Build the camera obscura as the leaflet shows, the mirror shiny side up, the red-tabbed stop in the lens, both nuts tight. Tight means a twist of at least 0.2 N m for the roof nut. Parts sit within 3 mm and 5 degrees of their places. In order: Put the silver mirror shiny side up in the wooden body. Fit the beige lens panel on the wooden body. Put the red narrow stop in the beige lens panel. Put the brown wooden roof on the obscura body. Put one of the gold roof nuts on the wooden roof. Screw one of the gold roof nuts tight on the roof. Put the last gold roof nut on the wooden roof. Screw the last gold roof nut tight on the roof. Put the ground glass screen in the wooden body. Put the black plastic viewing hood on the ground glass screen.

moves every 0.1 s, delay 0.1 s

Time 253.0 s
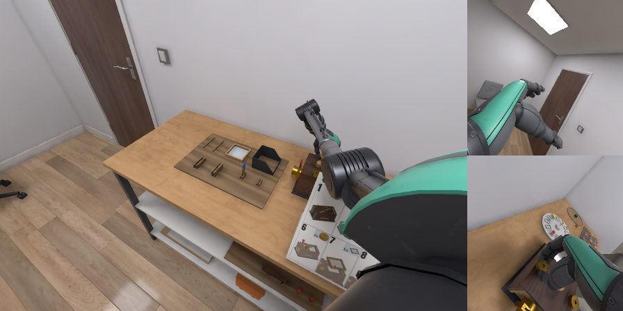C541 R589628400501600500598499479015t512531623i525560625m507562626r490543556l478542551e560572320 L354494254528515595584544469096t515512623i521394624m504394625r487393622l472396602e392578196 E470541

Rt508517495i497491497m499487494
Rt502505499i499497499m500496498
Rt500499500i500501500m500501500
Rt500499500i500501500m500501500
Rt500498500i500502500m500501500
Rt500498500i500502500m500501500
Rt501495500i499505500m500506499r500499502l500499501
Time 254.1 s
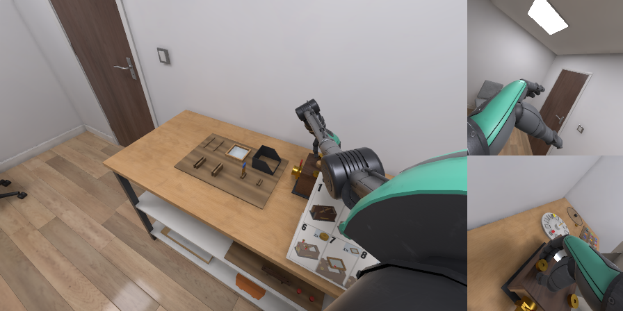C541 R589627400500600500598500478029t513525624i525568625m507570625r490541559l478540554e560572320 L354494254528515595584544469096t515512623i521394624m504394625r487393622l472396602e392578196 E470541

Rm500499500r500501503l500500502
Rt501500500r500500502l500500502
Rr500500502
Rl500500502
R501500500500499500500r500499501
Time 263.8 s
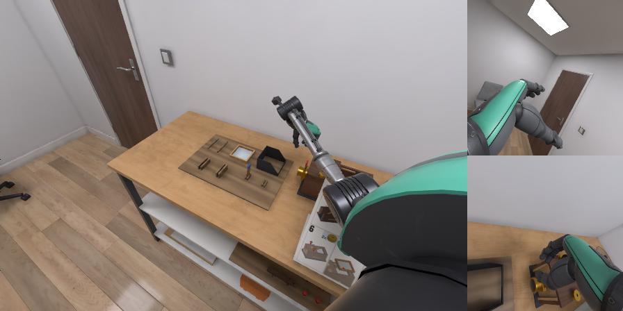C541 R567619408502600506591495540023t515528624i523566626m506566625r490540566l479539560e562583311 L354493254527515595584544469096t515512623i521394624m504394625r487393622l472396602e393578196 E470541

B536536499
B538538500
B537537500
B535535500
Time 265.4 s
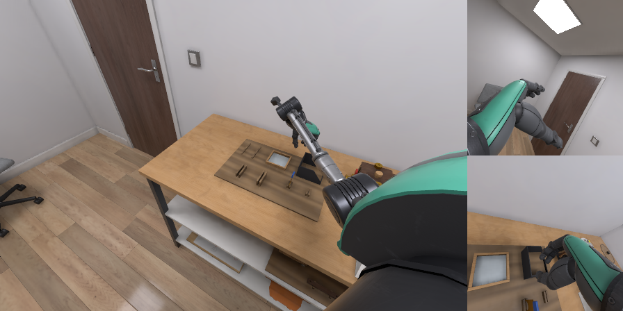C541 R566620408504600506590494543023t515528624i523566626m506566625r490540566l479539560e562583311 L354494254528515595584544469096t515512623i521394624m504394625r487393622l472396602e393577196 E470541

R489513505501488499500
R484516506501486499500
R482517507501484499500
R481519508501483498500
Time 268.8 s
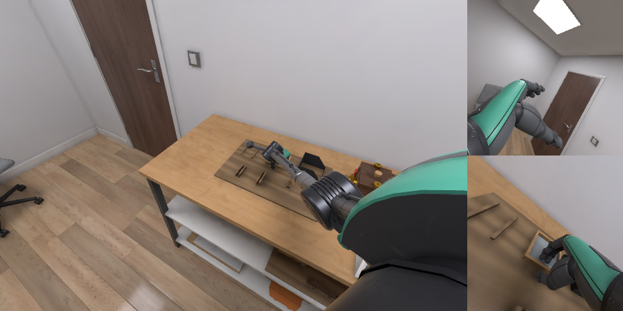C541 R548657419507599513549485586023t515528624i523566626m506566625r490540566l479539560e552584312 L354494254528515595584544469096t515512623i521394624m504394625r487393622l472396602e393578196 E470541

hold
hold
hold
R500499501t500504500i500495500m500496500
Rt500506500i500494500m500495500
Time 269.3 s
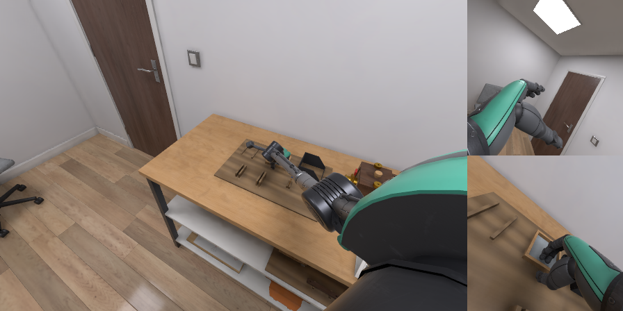C541 R548657418507599514550485586023t515528624i523566626m506566625r490540566l479539560e552584312 L354494254528515595584544469096t515512623i521394624m504394625r487393622l472396602e392577196 E470541

R501499501i500493500m500495500
Rt500505500i500493500m500495500
Rt500504500i500493500m500495500
Rt500504500i500493499m500495500
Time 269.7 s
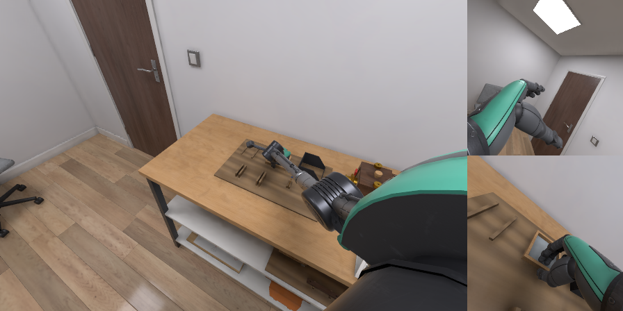C541 R548657419507599513550485586011t515533624i524559626m506561625r490540566l479539560e552584312 L354494254528515595584544469096t515512623i521394624m504394625r487393622l472396602e392577196 E470541

Rt499505500i500494499m500495500
Rt499500500i500498499m500495500
Rm500495499
Rt500506498i499496499m500498499
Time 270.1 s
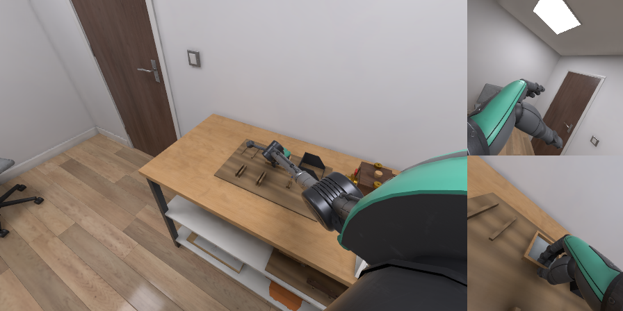C541 R548656419507599514550485585004t515535625i524554626m506555626r490540566l479539560e552584312 L354494254528515595584544469096t515512623i521394624m504394625r487393622l472396602e392577196 E470541

Rt501513496i499494498m500498498r500500498l500500498
Rt502518494i498492497m500496497r500500497l501500497
Rm500495497
Rt502515495r500500497l501501497
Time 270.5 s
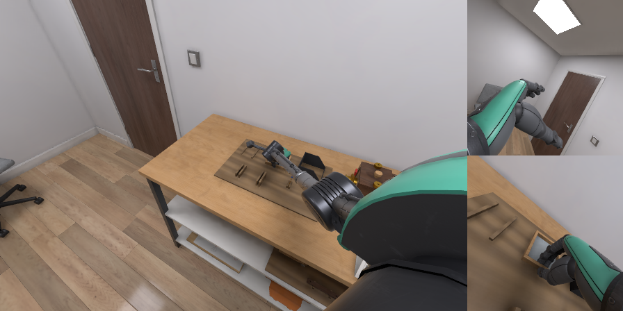C541 R548656419507599514550485586003t515536625i524554626m506555625r490540565l479539558e552584312 L354494254528515595584544469096t515512623i521394624m504394625r487393622l472396602e392577196 E470541

R500498500r500500497
R500492500l500500498
R500484500r500500497l500500498
R502474499499499500500
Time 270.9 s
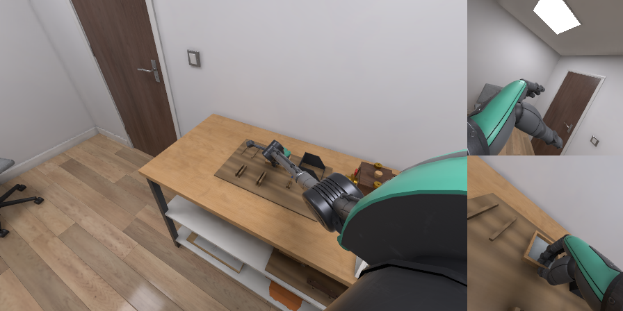C541 R548655419507599514550485585002t515537624i524554626m506555625r490540561l479540555e553584311 L354494254528515595584544469096t515512623i521394624m504394625r487393622l472396602e392577196 E470541

R504466498499498500500r500501497l500501498
R510459494499494500500
R517456489498490500500
R524458484497486500500m499493496r499501498l500501498
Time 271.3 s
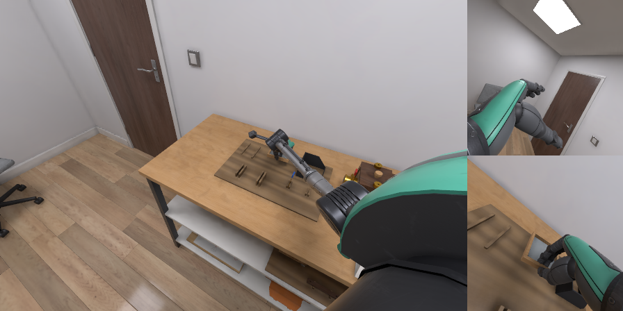C541 R550641417506599513546486588003t515537624i524554626m507555625r490541558l479540553e561587307 L354494254528515595584544469096t515512623i521394624m504394625r487393622l472396602e393577196 E470541

R528463481496484500500
R530469480496483499500
R530474480496482500500m500493497r500502499e545484482
R530479480496481500500e543481482
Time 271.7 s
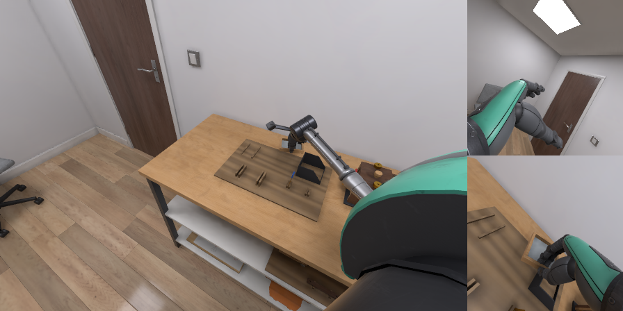C541 R561626409505599510525489596002t515537624i524554626m506555625r490542556l478541551e580585299 L354494254528515595584544469096t515512623i521394624m504394625r487393622l472396602e392577196 E470541

R530481480497482500500e538480481
R530484480497482501500e532482481
R530485480497482501500
R528488481497484501500
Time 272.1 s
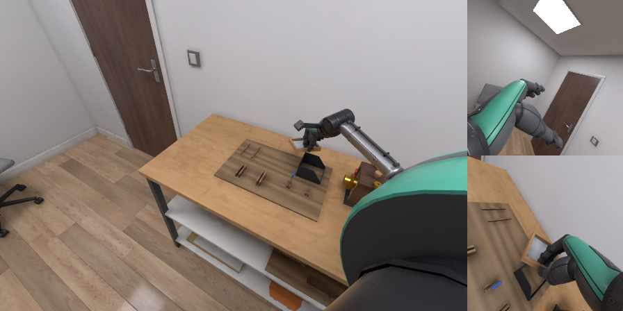C541 R574618400504600506498494600002t515537624i524554626m507555625r490543556l478541551e597577291 L354494254528515595584544469096t515512623i521394624m504394625r487393622l472396602e392577196 E470541

R525490484497486501500
R519494488498489500500
R512496492499493500500
R506498496499496500500
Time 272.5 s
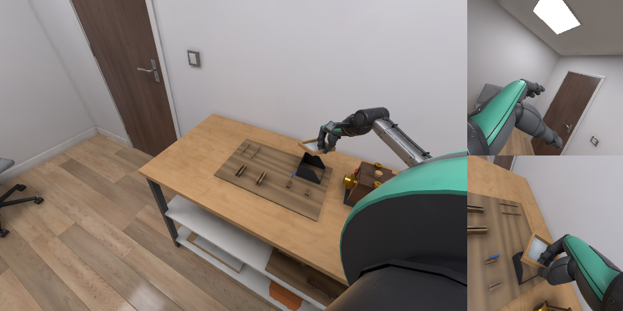C541 R584614392502600503477497597002t515537624i524554626m507555625r490543556l478541551e603573285 L354494254528515595584544469096t515512623i521394624m504394625r487393622l472396602e392577196 E470541

hold
Rt503514495
hold
hold
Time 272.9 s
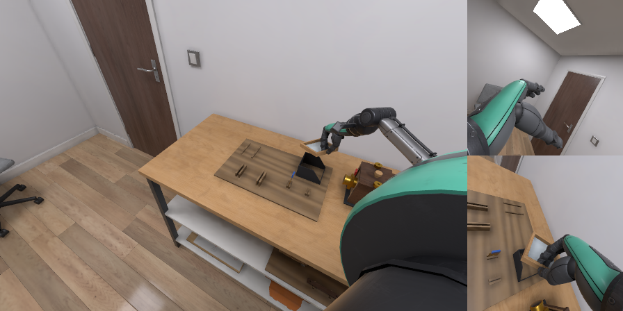C541 R586614391502600503473498596002t515537624i524554626m507555626r490543556l478541551e604573284 L354494254528515595584544469096t515512623i521394624m504394625r487393622l472396602e392577196 E470541

B497496500
B491490500
B486483500
B481476500
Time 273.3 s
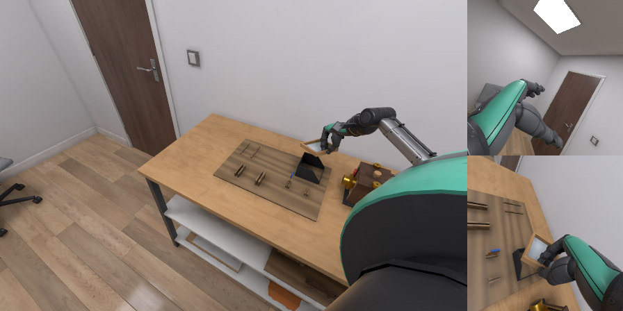C541 R586613391503600502473499596002t515537624i524554626m507555626r490543556l478541551e605573284 L354495254528515595584543469096t515512623i521394624m504394625r487393622l472396602e394577195 E470541

B477471499
R504501500 B474469499
Rt503514496m499492496 B473468500
B473468500
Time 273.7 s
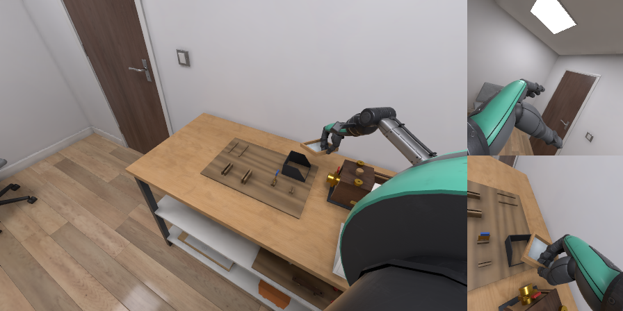C541 R586614391502600502473498596002t515537624i524554626m507555626r490543556l478541551e603573284 L354494254528515595584544469096t515512623i521394624m504394625r487393622l472396602e392577196 E470541

B475470499
B479473499
B483478500
B488485500
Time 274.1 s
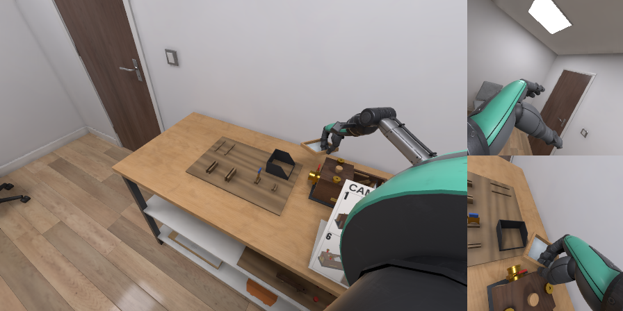C541 R586614392502600503473498596002t515537625i524554626m507555625r490543556l478541551e603573285 L354494254528515595584544469096t515512623i521394624m504394625r487393622l472396602e392577196 E470541

B494493500
hold
hold
hold
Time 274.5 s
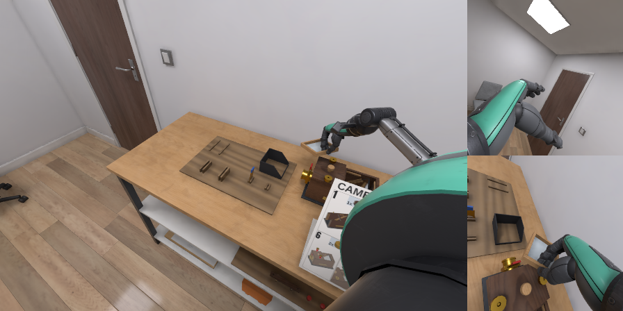C541 R586614391502600502473498596002t515537625i524554626m507555625r490543556l478541551e603573284 L354494254528515595584544469096t515512623i521394624m504394625r487393622l472396602e391577196 E470541

hold
hold
R506499496500497500500
R510497493499494500500
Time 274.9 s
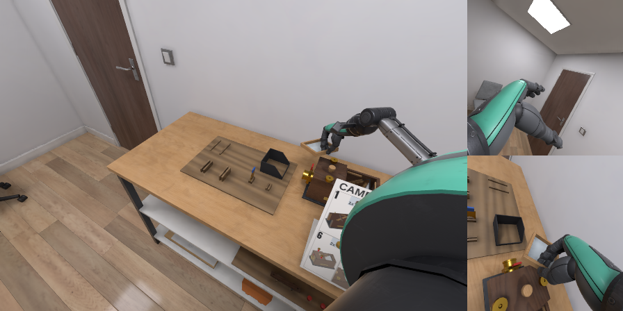C541 R586614391502600502473498596002t515537625i524554626m507555625r490543556l478541551e603573284 L354494254528515595584544469096t515512623i521394624m504394625r487393622l472396602e392577196 E470541

R516496488498490501500
R522495484498487502500
R528495480498484502500
R531495479498483502500
